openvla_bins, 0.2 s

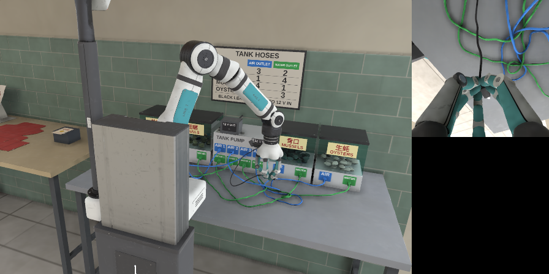R 259 162 1345, -1 94 34, 98 8 -20, 11, tips 0 -11 145, 10 -2 145, 12 10 146, -13 8 146, -6 -2 142. Base. Camera 751, 2 -94 -34

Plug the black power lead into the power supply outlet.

101 98 143 133 83 110 0 128 128 128 128 128 128 128 128 128 128 128 128 128 128 128 128 128 128
